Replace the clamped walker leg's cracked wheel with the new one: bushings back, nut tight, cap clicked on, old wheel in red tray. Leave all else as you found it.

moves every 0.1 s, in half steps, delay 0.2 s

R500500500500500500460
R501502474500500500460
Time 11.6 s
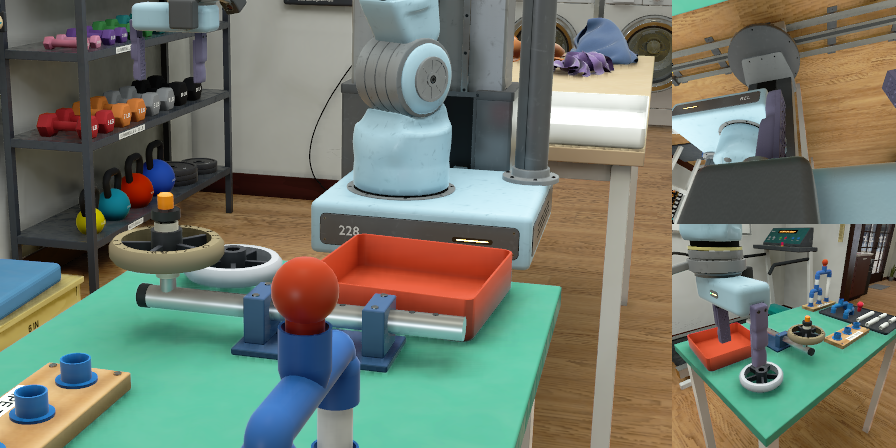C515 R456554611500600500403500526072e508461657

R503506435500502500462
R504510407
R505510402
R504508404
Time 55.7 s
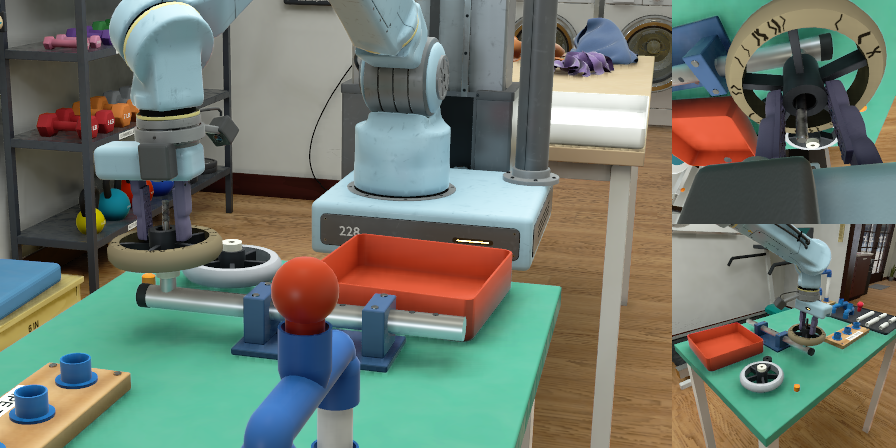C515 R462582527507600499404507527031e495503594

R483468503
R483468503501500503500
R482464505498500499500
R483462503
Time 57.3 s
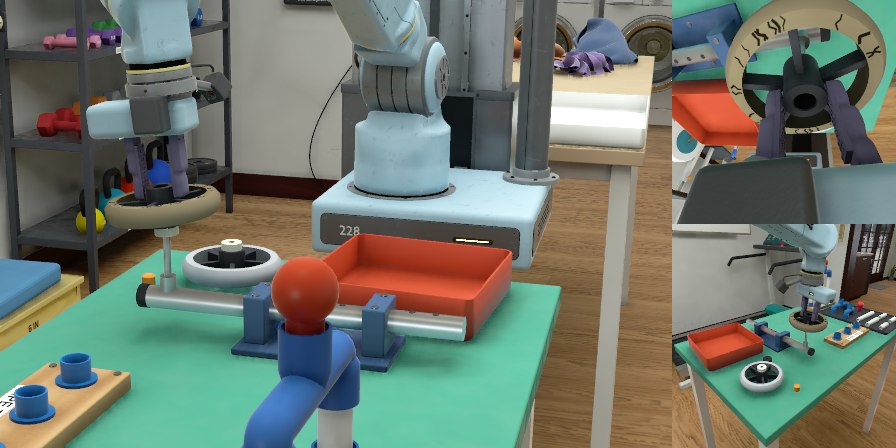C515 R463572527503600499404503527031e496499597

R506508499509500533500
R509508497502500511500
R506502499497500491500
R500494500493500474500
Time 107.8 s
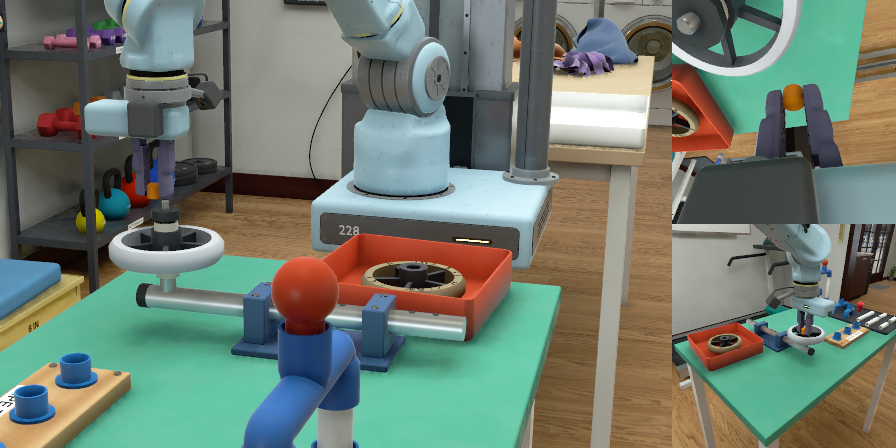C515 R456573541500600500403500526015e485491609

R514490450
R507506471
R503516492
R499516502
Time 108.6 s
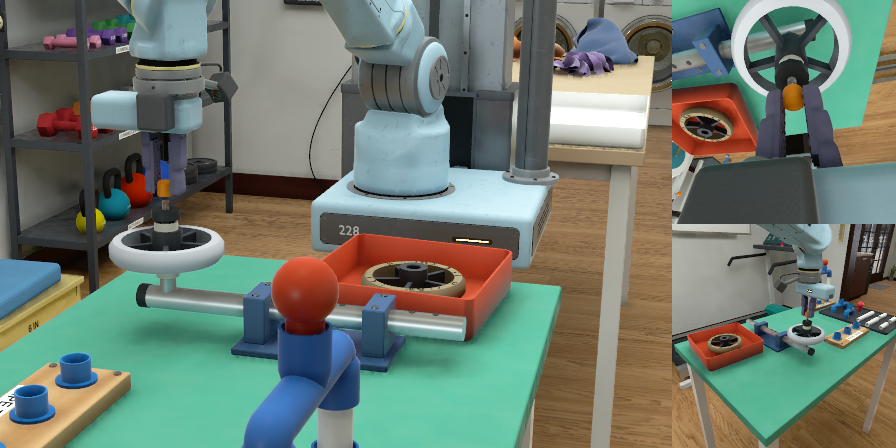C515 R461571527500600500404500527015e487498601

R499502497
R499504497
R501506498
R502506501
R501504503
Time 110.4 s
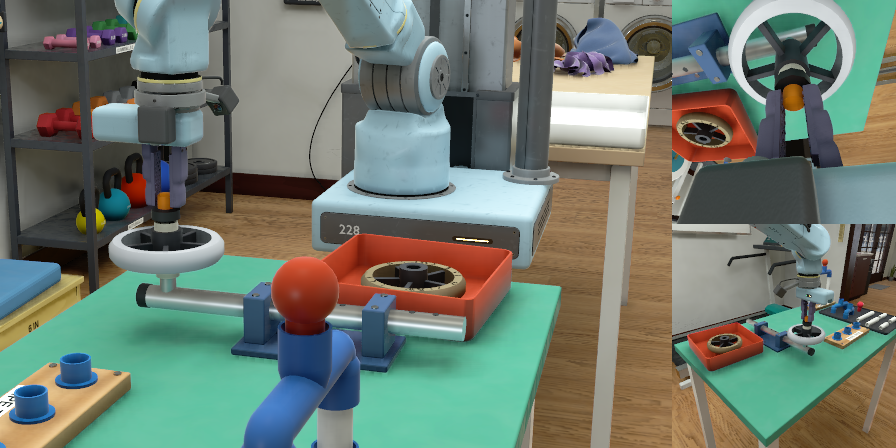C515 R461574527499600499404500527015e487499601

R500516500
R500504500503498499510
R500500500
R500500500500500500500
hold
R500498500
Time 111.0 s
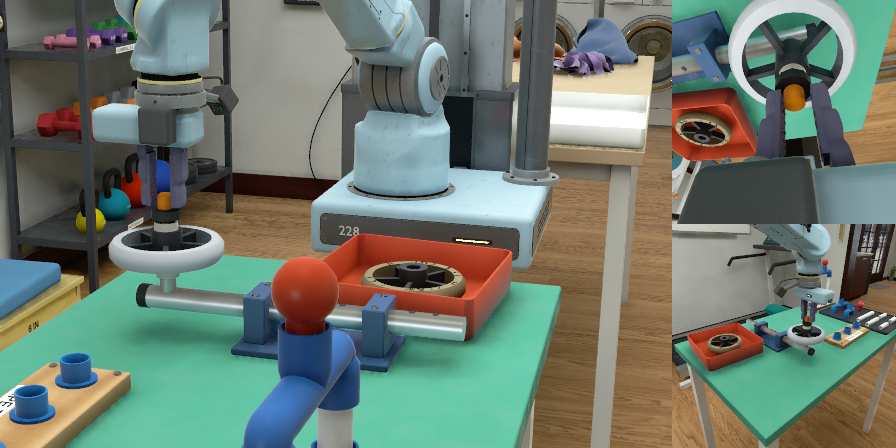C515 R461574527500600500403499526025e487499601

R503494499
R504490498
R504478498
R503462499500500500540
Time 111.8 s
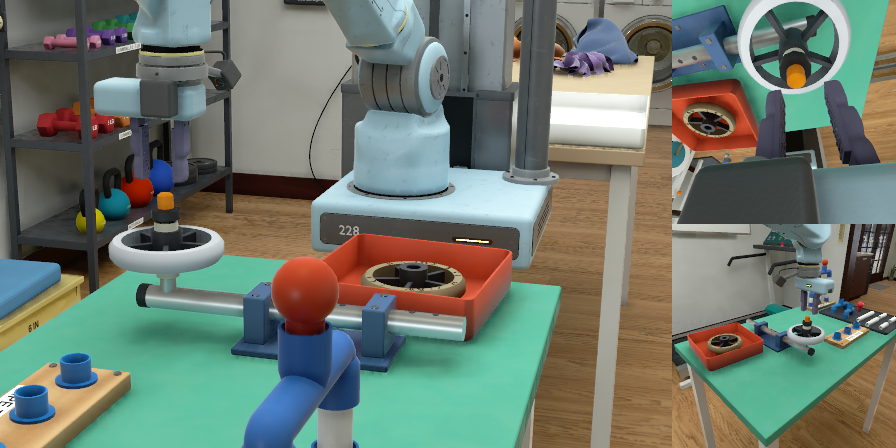C515 R462563527500600500404500527042e489496603

R500468500
hold
hold
hold
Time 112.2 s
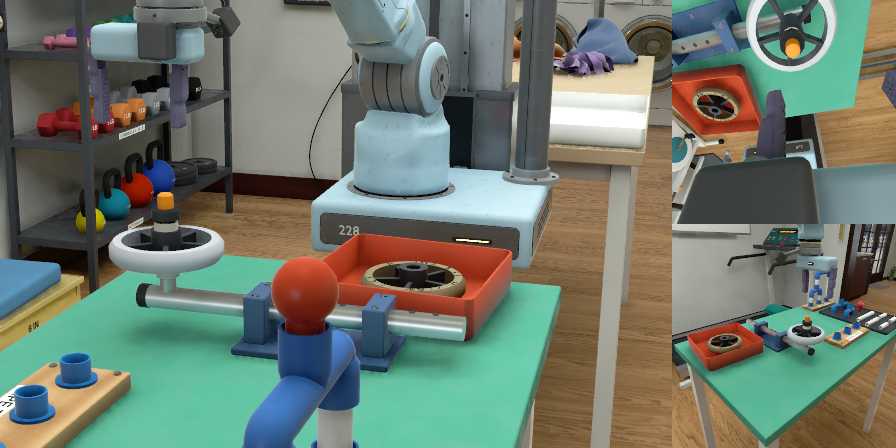C515 R462553527500600500404500526072e490495603

hold
hold
hold
hold
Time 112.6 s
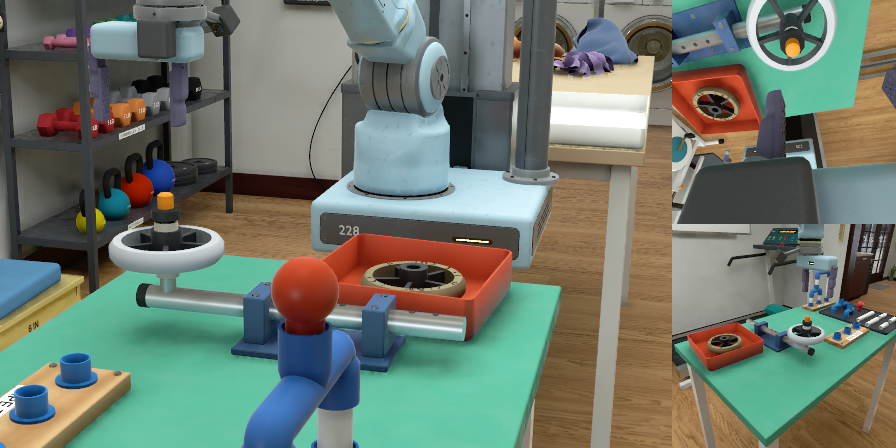C515 R462553527500600500404500526072e490495603

hold
hold
hold
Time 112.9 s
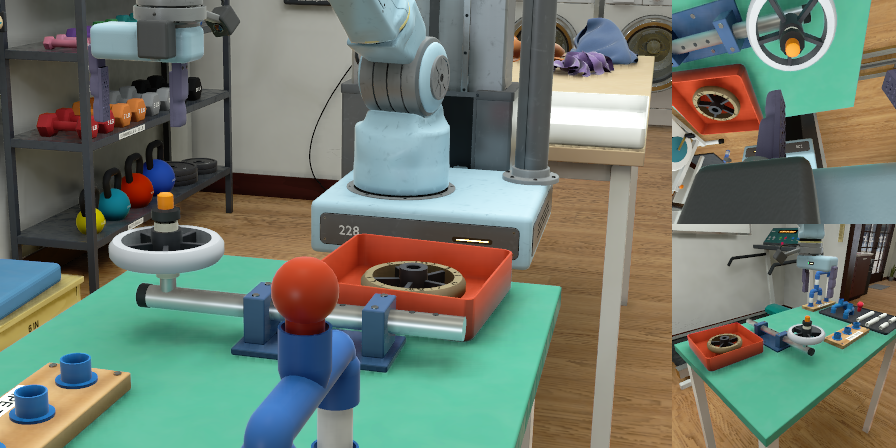C515 R462553527500600500404500526072e490495603

hold
hold
hold
hold
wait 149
done
